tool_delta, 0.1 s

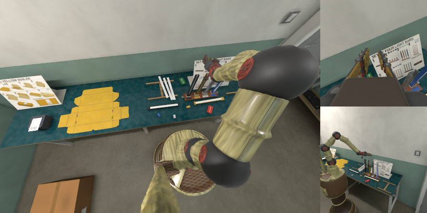R 360 573 674, 11 38 92, 96 19 -19, 30. Base. Head -9 64. Camera 1720, 0 90 43, 100 0 0

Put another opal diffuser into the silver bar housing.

R470453533500483493500 B500500500
